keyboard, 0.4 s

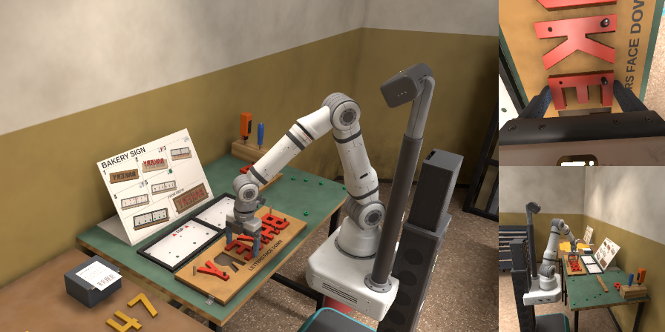R 28 906 1197, 0 100 -1, 83 0 -56, 95. Base. Camera 1762, 3 45 89, 100 -6 0

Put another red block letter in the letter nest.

> f1 z11
